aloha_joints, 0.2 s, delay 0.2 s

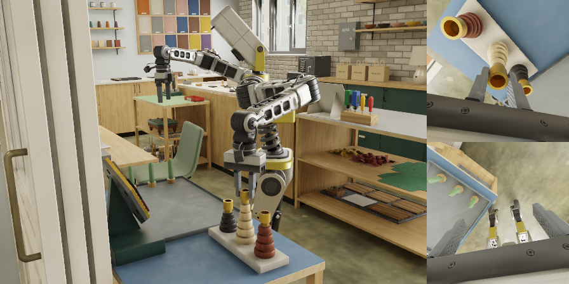R joints 113 13 -93 75 -69 98 -117, 465 -24 1183, 0 0 -100, 0 -100 0, 110. L joints 78 138 -95 90 99 -77 -156, 14 663 998, 0 0 -100, 96 -29 0, 30. Torso joints 472. Base. Camera -127 1788 1417, 19 -95 -23, -98 -19 -3
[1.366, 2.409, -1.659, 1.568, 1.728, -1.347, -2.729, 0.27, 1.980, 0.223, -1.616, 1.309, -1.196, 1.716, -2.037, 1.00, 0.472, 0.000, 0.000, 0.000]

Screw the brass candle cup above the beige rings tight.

[1.368, 2.408, -1.664, 1.568, 1.727, -1.343, -2.732, 0.36, 1.980, 0.221, -1.616, 1.307, -1.195, 1.717, -2.037, 1.00, 0.472, 0.000, 0.000, 0.000]
